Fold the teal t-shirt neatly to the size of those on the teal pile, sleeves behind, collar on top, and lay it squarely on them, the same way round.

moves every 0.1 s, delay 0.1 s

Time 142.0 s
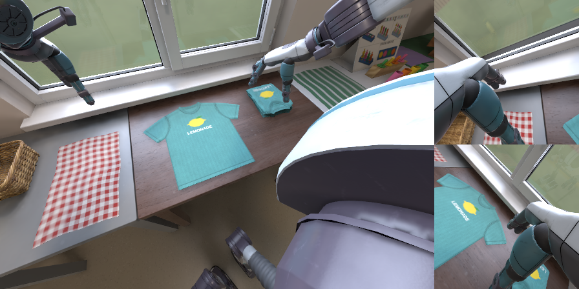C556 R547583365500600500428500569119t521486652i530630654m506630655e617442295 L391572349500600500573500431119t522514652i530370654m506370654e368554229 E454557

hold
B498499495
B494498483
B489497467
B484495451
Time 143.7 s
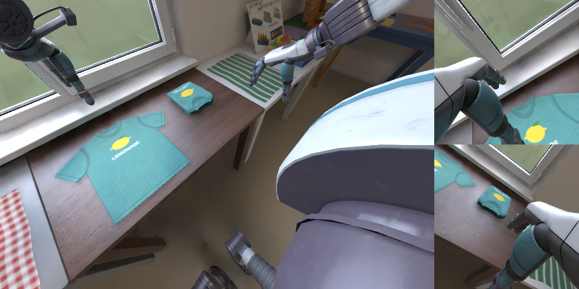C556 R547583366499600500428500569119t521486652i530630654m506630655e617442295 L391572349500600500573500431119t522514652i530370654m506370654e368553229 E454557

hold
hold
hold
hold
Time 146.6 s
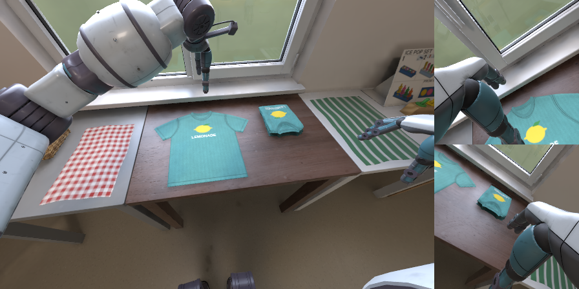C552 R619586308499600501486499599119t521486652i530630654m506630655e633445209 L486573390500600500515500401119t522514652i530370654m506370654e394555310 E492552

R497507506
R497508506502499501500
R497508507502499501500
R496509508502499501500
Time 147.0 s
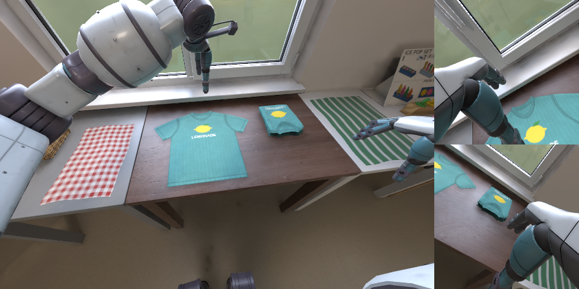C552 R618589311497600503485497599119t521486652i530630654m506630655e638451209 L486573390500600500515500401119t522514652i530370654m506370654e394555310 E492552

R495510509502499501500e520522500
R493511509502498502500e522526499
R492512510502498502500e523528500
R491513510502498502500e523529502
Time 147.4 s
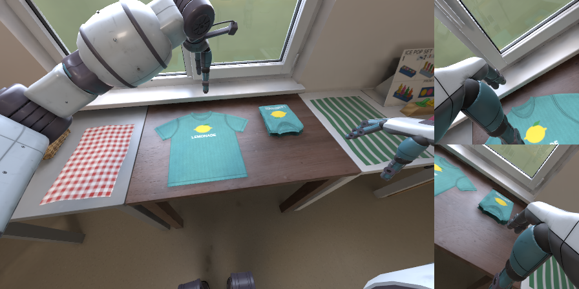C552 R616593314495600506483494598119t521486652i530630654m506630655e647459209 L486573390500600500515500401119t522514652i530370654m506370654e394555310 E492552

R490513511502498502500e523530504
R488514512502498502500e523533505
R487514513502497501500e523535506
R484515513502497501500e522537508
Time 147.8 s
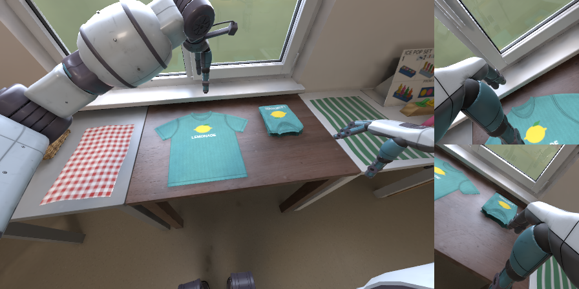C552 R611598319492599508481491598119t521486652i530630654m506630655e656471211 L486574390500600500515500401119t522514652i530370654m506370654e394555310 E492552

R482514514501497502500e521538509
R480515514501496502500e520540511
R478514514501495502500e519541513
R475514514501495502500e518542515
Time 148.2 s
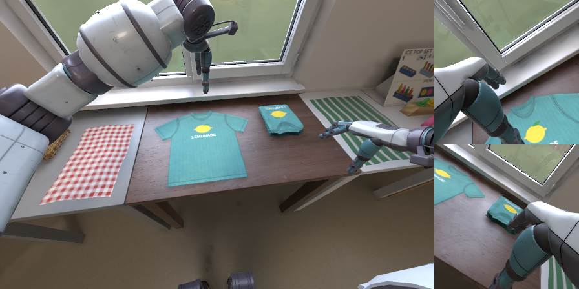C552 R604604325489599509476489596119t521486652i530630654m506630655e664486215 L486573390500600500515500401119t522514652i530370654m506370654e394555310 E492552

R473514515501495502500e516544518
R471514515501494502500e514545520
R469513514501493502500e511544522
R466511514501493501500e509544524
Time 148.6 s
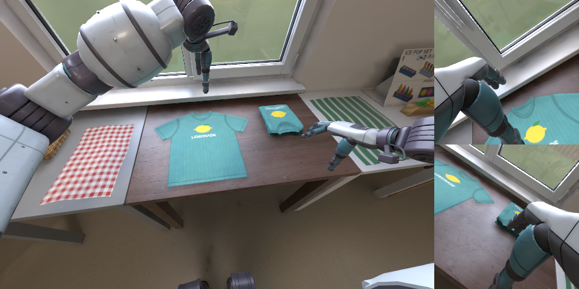C552 R593610330486599509469487594119t521486652i530630654m506630655e671504222 L486573390500600500515500401119t522514652i530370654m506370654e394555310 E492552

R464510513501492501500e507544525
R461509513500491501500e505543529
R460508512500491501500e502541531
R458507511501490501500e499542533
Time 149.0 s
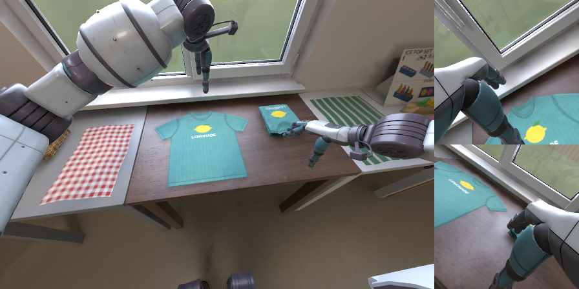C552 R578615336483598508458486590119t521486652i530630654m506630655e674522233 L486573390500600500515500401119t522514652i530370654m506370654e394555310 E492552

R457505509501490501500
R455503508501489501500
R454503506500489500500
R454502505500488500500
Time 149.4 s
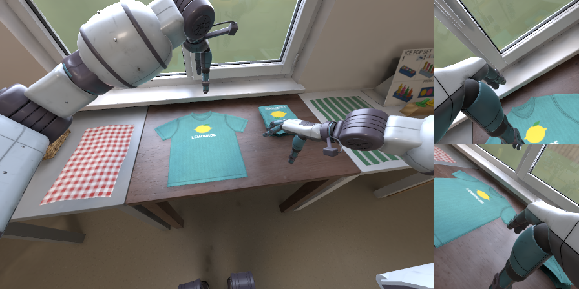C552 R560617340481598506446485583119t521486652i530630654m506630655e672539247 L486574390500600500515500401119t522514652i530370654m506370654e394555310 E492552

R454501503500488500500
R455500501500487500500e484530537
R455498499500487499500e482525539
R455498497500487499500e480522539
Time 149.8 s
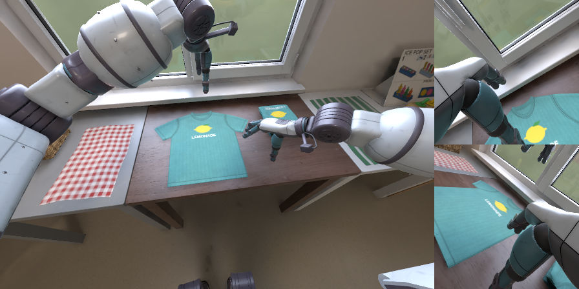C552 R540618341481598502432485572119t521486652i530630654m506630655e667553262 L486574390500600500515500401119t522514652i530370654m506370654e394555310 E492552

R456498494500487498500
R457497493500486498500
R459496491500486498500
R460495491500486498500
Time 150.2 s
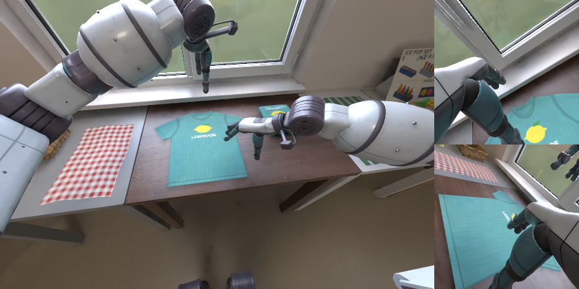C552 R522617338484599499419488558119t521486652i530630654m506630655e658562278 L486573390500600500515500401119t522514652i530370654m506370654e394555310 E492552

R462494490500486498500
R463494489500486498500
R465494487501486498500e473508531
R467493487501487498500
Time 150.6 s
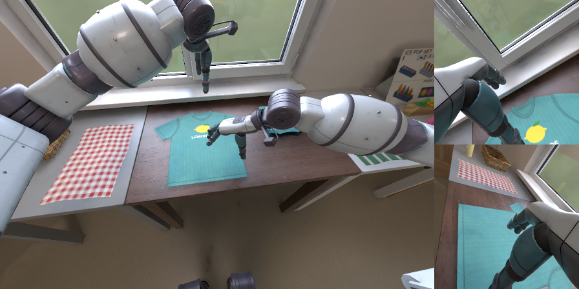C552 R507614334488599496409490540119t521486652i530630654m506630655e647569292 L486573390500600500515500401119t522514652i530370654m506370654e394555310 E492552

R470492487501487498500
R472493487501487498500
R474493487502488498500
R476493487502489498500
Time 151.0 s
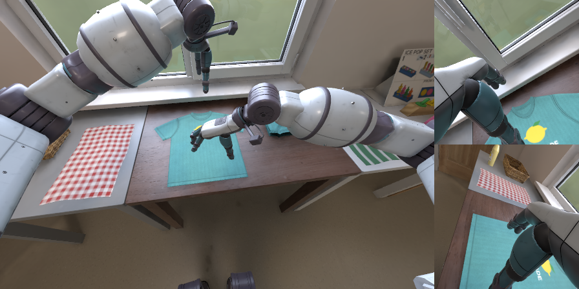C552 R494611328492600496403493522119t521486652i530630654m506630655e635571304 L486573390500600500515500401119t522514652i530370654m506370654e394555310 E492552

R478493487501489498500
R480493487501489498500
R482494488501490498500
R484494489501491498500
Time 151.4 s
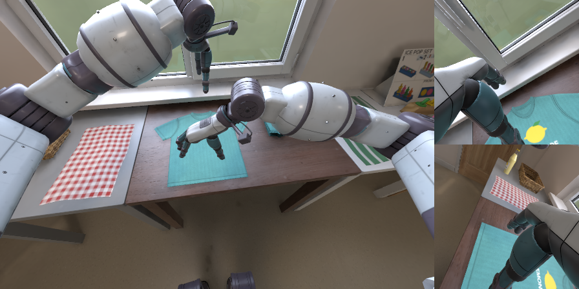C552 R485609323495600497400495506119t521486652i530630654m506630655e625572312 L486573390500600500515500401119t522514652i530370654m506370654e394555310 E492552

R486495490501492498500
R488496491501493498500
R489496493501494499500
R491496494501495499500
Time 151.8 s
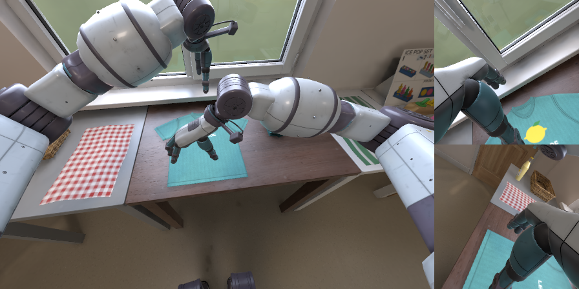C552 R479607319499600499400498494119t521486652i530630654m506630655e617572318 L486573390500600500515500401119t522514652i530370654m506370654e394555310 E492552

R493497495501496499500
R495498495501496499500
R496499496
R498499498500499500500
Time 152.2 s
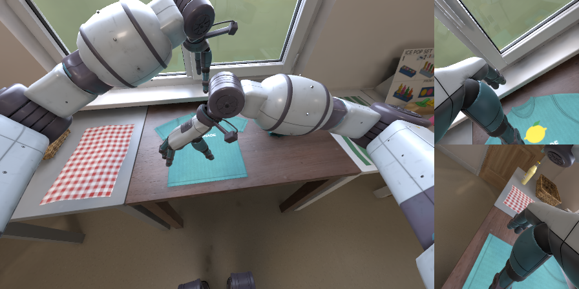C552 R476605317500600500401500488119t521486652i530630654m506630655e613572321 L486573390500600500515500401119t522514652i530370654m506370654e394555310 E492552

hold
hold
hold
R500501500t500502500i500499500m500499500 L498504501500503500500t500498500i500501500m500501500
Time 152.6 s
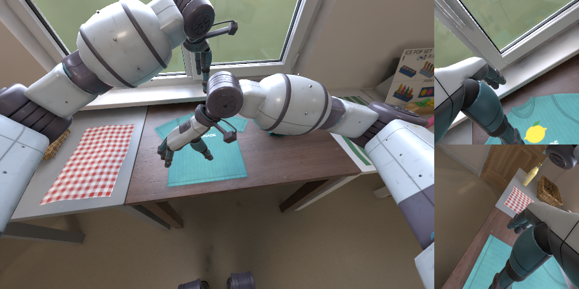C552 R475605316500600500401500487119t521486652i530630654m506630655e612572321 L486573390500600500515500401119t522514652i530370654m506370654e394555310 E492552

R499503500t500506502i500496501m500498500 L495507502500507500500t500494501i500504501m500502500
R498504500t500502501i500498501m500497500 L493510503500509500500t500498501i500502501m500503500
R498504500t500502501i500498501m500499500 L492510504500510500500t500499501i500502501m500501500
R498504499 L492512504500511500500t500499500
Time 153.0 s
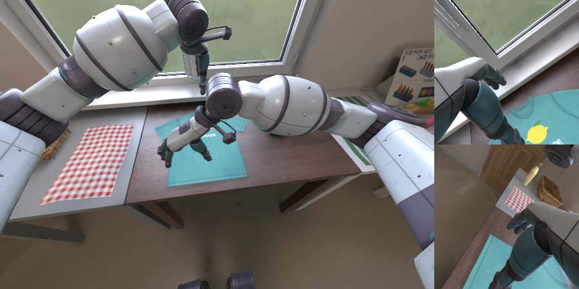C552 R475606316500600500401500487118t521490653i530627654m506628654e612572321 L484576391500600500505500400117t522510653i530373654m506372654e392557309 E492552

R498505499t500507501i500495501m500499500 L492513504500512499500t500497500i500502500m500502500
R498505500t500501500i500500499 L491514505500513499500i500502500m500501500
R498505500t500502500i500498500m500495500 L490515505500513500500t500494502i500502500m500502500
R498505499t500501499i500498499m500495500 L489516505500514500500t500500501
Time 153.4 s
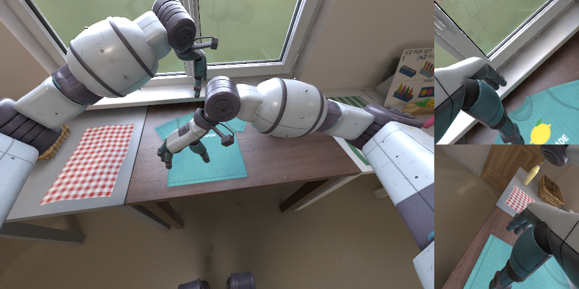C552 R474608316500600500401500487112t521494654i530624655m506627654e611573321 L481582393500600500487500401114t522508653i530376655m506373654e387560305 E492552

R497506499t500503500i500495500m500495500 L489517505500515499500t500498500i500504500m500505500e486506489
R497506500t500503500i500496500m500495500 L489516506500515499500i500504500m500505500
R497506500t500506501i500497501m500497500 L488517506500516500500i500504500m500505500
R498506500t500515501i500491501m500495500 L489518506500516499500t499497499i500504499m500505500
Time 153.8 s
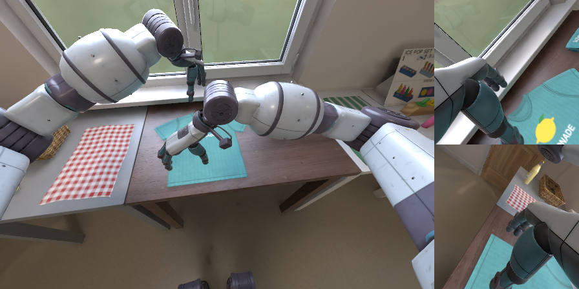C552 R473610316500600500401500487103t522496653i530619655m506620654e611575321 L476588395500600500466499406105t522505654i530380655m506378654e382562301 E492552

R498506499t500501500i500497500m500498500 L489519506500516499500t499496500i500504500m500505500
R497507499t500500499i500499499m500495500 L488518506500517499500t500496500i500504500m500505500
R497507499t500499499i500499499m500495500 L488518506500517500500t500495500i500505500m500505500
R497507500t500502499m500495500 L488519506500517500500m500505500
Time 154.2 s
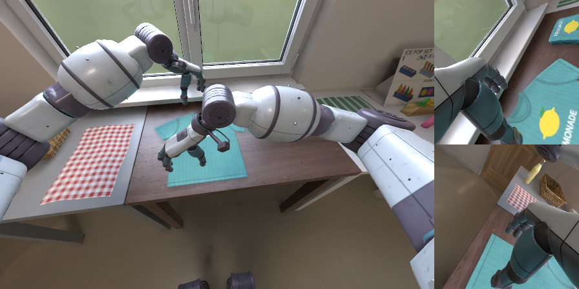C552 R472613315500600500401500487093t522502654i530615655m506616654e610576321 L472596397500600500445500417096t521501653i530385655m506384654e379566298 E492552

R498507500t500504500i500495500m500495500 L489519506500517500500t500496500i500504500m500505500
R498507500t500504500i500495500m500495500 L488519506500517500500t500496500i500504500m500505500e499505497
R497506500t500507500i500495500m500498500 L488519506500517500500t500496500i500505500m500505500
R497506499t500516500i500490500m500495500 L488518506500516500500t500496500i500505500m500505500
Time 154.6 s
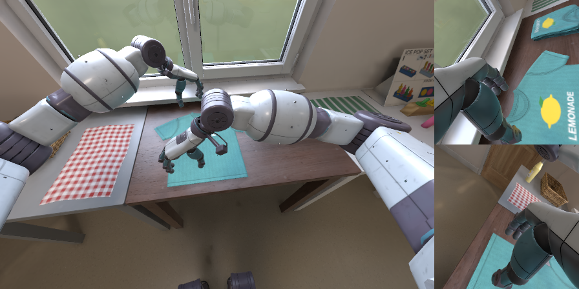C552 R471616315500600500401500487083t522507653i530609655m506610654e609578320 L467604400500600500426500433085t521495653i530391655m506390654e378569296 E492552

R497506499t500501500i500498500m500497500 L489518505500516500500t500496500i500505500m500505500
R498506499t499500500i500497500m500495500 L490516505500516500500t500496500m500505500
R498506500t500502500i500497500m500499500 L490516505500515500500t500496500i500504500m500505500
R498506500t501514499i500490500m500496500 L490516505500514500500t500496500
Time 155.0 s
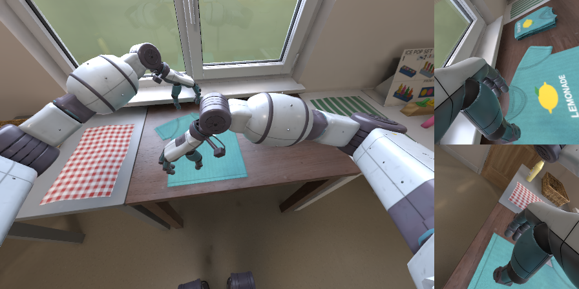C552 R470618315500600500401500487072t521512653i530604655m506605654e608580320 L462611402500600500413500451074t521491653i530396655m506396654e381572297 E492552

R497505500t500501500i500498500 L490516505500514500500t500496500i500504500m500504500
R497505499t500499500i500499500m500495500 L491514505500513500500t500496500
R498505499t499500500i500498500m500499500 L492514505500512500500t500496500i500504500m500504500
R499504499t500509499i500493499m500499499 L492512504500511500500t500496500
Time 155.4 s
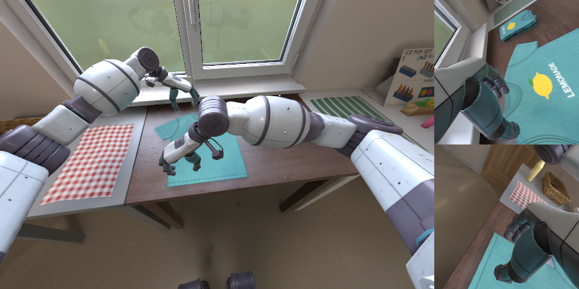C552 R469621315500600500401500487063t521517653i530599655m506601654e607581320 L458617404500600500405500469066t521486653i529400655m506401654e385574299 E492552

R499504500t500502500i500498500m500497500 L493511504500511500500t500496500i500503500m500503500
R499504500m500495500 L493510503500510501500t500499500i500501500m499500500
R499503500 L494509503500508501500t500493500i500505500m500503500e508496507
Lt500499500i500501500m500501500
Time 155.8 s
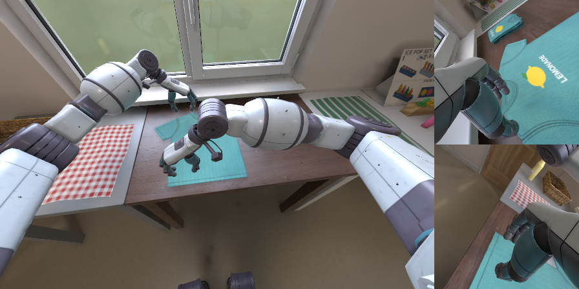C552 R468622315500600500401500487056t521520653i530596655m506598654e606582320 L455622405500600500401500484059t521483653i529403655m506403654e389575301 E492552

L499501500t500498500i500502500
L500501499500500500500i500498500m500499500
hold
hold
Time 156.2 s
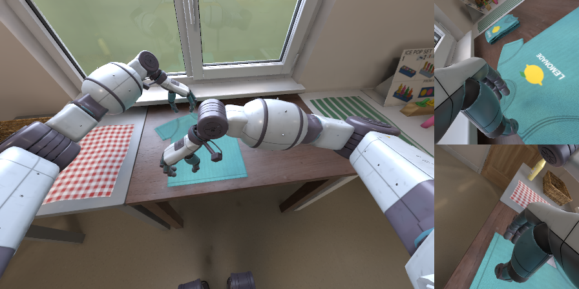C552 R468623315500600500401500487056t521520653i530596655m506597654e606582320 L455623405500600500401500486055t521480653i529405655m506404654e390574302 E492552

R500505500 L500504501
R500510500 L500509501
R500514500e501504498 L500514501499500501500
R499515501e501504498 L500515501
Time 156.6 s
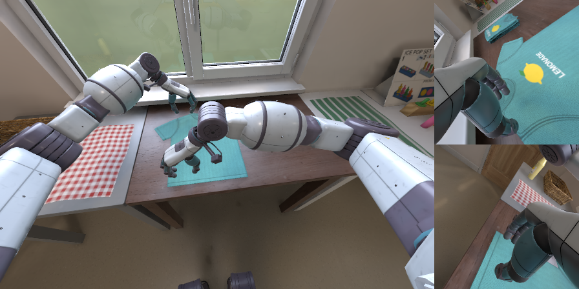C552 R468625315500600500401500487056t521520653i530596655m506597654e606583319 L455625406500600500401500486056t521480653i529404655m506404654e390575302 E492552

R499516501 L501516500
R500516500 L501516500
R500514499 L501514500
R500511500499500500500 L501511500
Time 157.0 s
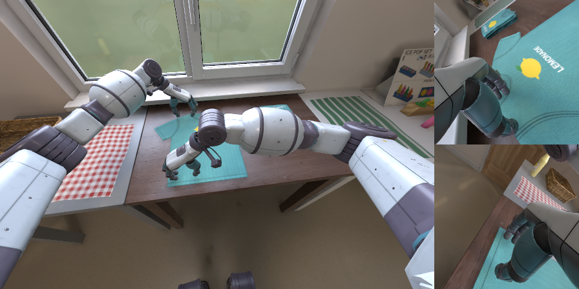C552 R468632315500600500401500487056t521520653i530596655m506597654e607586318 L455632406499600499401499486056t521480653i529404655m506404654e392578302 E492552

R500507500 L500506500
hold
hold
hold
R500500500 L501501500
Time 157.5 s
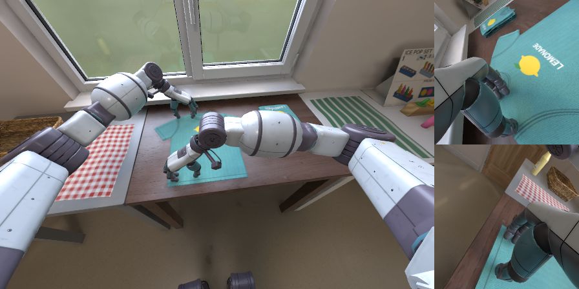C552 R468634315500600499401500487056t521520653i530596655m506597654e607587317 L455634406499600500401499486056t521480653i529404655m506404654e392579302 E492552

R500502500 L500502500
R500503500 L500504500
R500503500 L500504500
R500503500 L500504500
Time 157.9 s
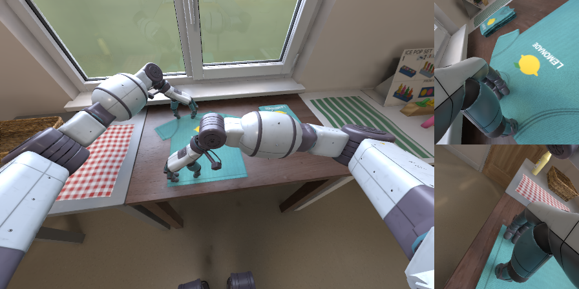C552 R468635315500600499401500487056t521520653i530596655m506597654e607587317 L455635406499600500401499486056t521480653i529404655m506404654e393579302 E492552

R500503500 L500503500
R500503500 L500503500
R500502500 L500504500
R500503500 L500504500
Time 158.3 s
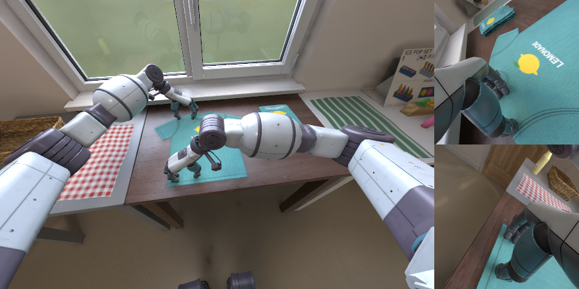C552 R468636315500600499401500487056t521520653i530596655m506597654e607588317 L455636406500600500401499486056t521480653i529404655m506404654e393580302 E492552

R500503500 L500505500
R500504501 Li501500500
L499504500
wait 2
R500503500t500503500i500498500m500498500 Lt500499500
Rt501509499i500494499 Lt500492499i500505500m500502500
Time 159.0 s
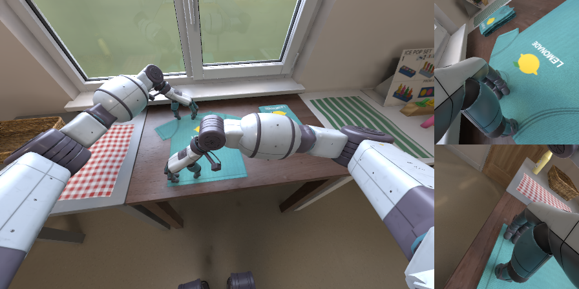C552 R468636315500600499401500486056t521520653i530596655m506596654e606588317 L455636406500600500401500486056t521480653i530404654m506404654e393580302 E492552

Rt501518497i500488498m500495499 Lt501485498i500509499m500504499
Rt502524496i500485498m500492499 Lt501480497i500513498m500507499
R500503501t502523495i500485497m500491498 Lt502478495i500515497m500509498
Rt501512498i500491499m500493500 L499504500t501488497i500510498m500507499
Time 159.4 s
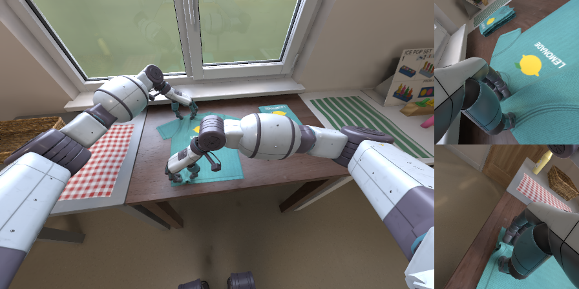C552 R468637315500600499401500486027t522539650i530583653m506590653e607588317 L455636406500600500401500486032t522464651i530414653m506410653e393580302 E492552

R500502500t500501500i500497500m500495500 Lt500498500i500504500m500504500
R500502500t499494503i500502502 Lt499505502i500499501m500502501
R500503500t499493503m500499502 L499504500t499507503i500498502m500500502
Rt499493502 Lt499506502m500501501
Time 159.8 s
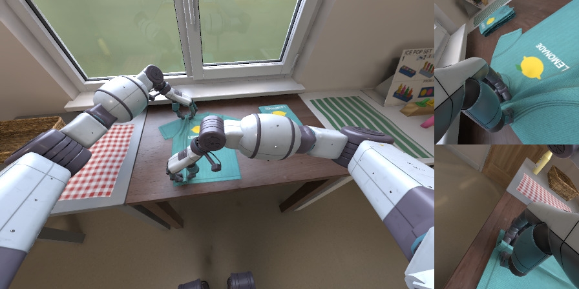C552 R468637315500600499401500486017t523543650i529577653m506583652e607589317 L455636406500600500401500486021t523459650i530420653m506415653e393580302 E492552

Rt499494502i500502501m500499501 Lt499505502
Lm500501501
Rt500495502i500502501 Lt499503501i500497501m500500501
R501504501t500492502i500505501m500503501 L499505500t499506501i500495501m500498501
Rt500488502i500509501m500506501 Lt499509501i500492501m500495501
R501504501500500500500t500487502i500509501m500507501 Lt500510501i500492501
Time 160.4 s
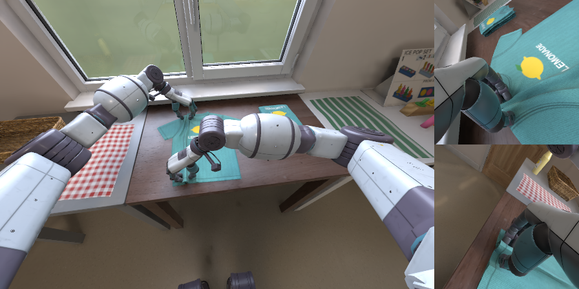C552 R468637315500600499401500486023t522539652i529581654m506583654e606589317 L455636406500600500401500486027t522465652i530419654m506416654e393580302 E492552

R501503501t499487501i500508500m500507501 L499505501t500509501i500492501m500494501
Rt499488501 Lt500507501i500493501
Rt500490500i501504500m499504500 L500505500t500506501m499496501
Rt500492500i501501500 L500505500t500504500i500495500m499497500
